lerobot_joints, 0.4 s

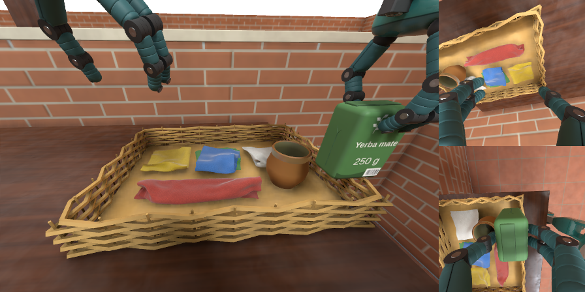R joints 121 73 -109 119 -71 69 57, 396 -211 206, 0 0 -100, -100 -8 0, 45, tips 0 -31 145, 12 31 146, -12 31 146. L joints 85 60 -52 127 81 -96 -22, 417 129 254, 34 -6 -94, 26 97 3, 90, tips 0 54 145, 12 -53 147, -12 -53 147. Torso joints 480. Base. Head 0 29. Camera 199 0 262, 88 0 -48, 0 -100 0
{"right_j1.pos": 120.9, "right_j2.pos": 72.6, "right_j3.pos": -109.1, "right_j4.pos": 118.6, "right_j5.pos": -71.1, "right_j6.pos": 68.6, "right_j7.pos": 56.6, "right_grip.pos": 35, "right_thumb_x.pos": 0.0, "right_thumb_y.pos": -31.0, "right_thumb_z.pos": 145.2, "right_index_x.pos": 11.5, "right_index_y.pos": 30.7, "right_index_z.pos": 146.2, "right_middle_x.pos": -11.5, "right_middle_y.pos": 30.7, "right_middle_z.pos": 146.5, "left_j1.pos": 85.2, "left_j2.pos": 60.1, "left_j3.pos": -52.3, "left_j4.pos": 126.8, "left_j5.pos": 81.3, "left_j6.pos": -96.1, "left_j7.pos": -22.1, "left_grip.pos": 71, "left_thumb_x.pos": 0.0, "left_thumb_y.pos": 53.8, "left_thumb_z.pos": 145.3, "left_index_x.pos": 11.5, "left_index_y.pos": -53.4, "left_index_z.pos": 146.5, "left_middle_x.pos": -11.5, "left_middle_y.pos": -53.3, "left_middle_z.pos": 146.7, "t1.pos": 480.3, "forward.pos": 0.0, "left.pos": 0.0, "turn_left.pos": 0.0, "pan.pos": 0.0, "tilt.pos": 28.7}

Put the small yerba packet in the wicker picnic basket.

{"right_j1.pos": 119.6, "right_j2.pos": 71.5, "right_j3.pos": -109.2, "right_j4.pos": 117.2, "right_j5.pos": -72.0, "right_j6.pos": 67.7, "right_j7.pos": 56.3, "right_grip.pos": 23, "right_thumb_x.pos": 0.0, "right_thumb_y.pos": -14.2, "right_thumb_z.pos": 140.3, "right_index_x.pos": 11.5, "right_index_y.pos": 17.2, "right_index_z.pos": 143.4, "right_middle_x.pos": -11.5, "right_middle_y.pos": 17.1, "right_middle_z.pos": 143.6, "left_j1.pos": 85.2, "left_j2.pos": 60.1, "left_j3.pos": -52.3, "left_j4.pos": 126.8, "left_j5.pos": 81.3, "left_j6.pos": -96.0, "left_j7.pos": -22.1, "left_grip.pos": 72, "left_thumb_x.pos": 0.0, "left_thumb_y.pos": 53.6, "left_thumb_z.pos": 145.3, "left_index_x.pos": 11.5, "left_index_y.pos": -53.5, "left_index_z.pos": 146.6, "left_middle_x.pos": -11.5, "left_middle_y.pos": -53.3, "left_middle_z.pos": 146.7, "t1.pos": 480.5, "forward.pos": 0.3, "left.pos": 0.2, "turn_left.pos": 0.0, "pan.pos": 0.0, "tilt.pos": 28.6}
